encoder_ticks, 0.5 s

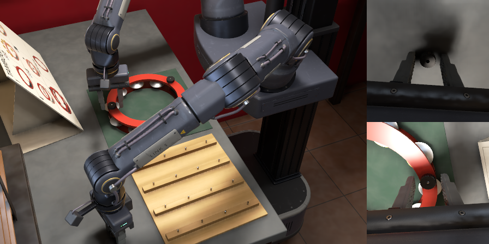R joints -26 62 3 80 -26 52 -33, 499 41 856, -1 0 -100, 98 -20 -1, 40. L joints 31 63 21 50 -41 66 8, 603 431 814, 0 0 -100, 24 -97 0, 40. Torso joints 528. Camera 681 1041 1766, -27 -66 -70, -93 37 0
1754,2748,2077,2953,1755,2635,1674,40,2406,2768,2289,2621,1577,2794,2136,40,528

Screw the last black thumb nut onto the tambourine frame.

1753,2747,2077,2956,1754,2632,1676,0,2406,2769,2289,2620,1577,2796,2135,0,528
